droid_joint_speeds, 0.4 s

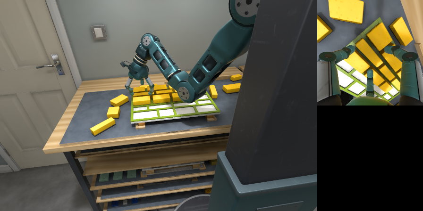R joints -35 25 104 31 -106 114, 441 295 988, 26 -2 -97, 35 -93 11, 83, tips 0 -51 153, 42 24 153, -44 25 153. Torso joints 738. Base. Camera -350 282 1404, 83 -7 -55, -12 -99 -5

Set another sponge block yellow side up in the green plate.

[0.45, 0.53, -0.99, -0.10, 0.69, 0.80, 0.39, 0.000, 0.007, 0.002, 0.000, 0.000, 0.000, 0.007, -0.003, 0.002, 0.000, 0.000, 0.000, 0.000]
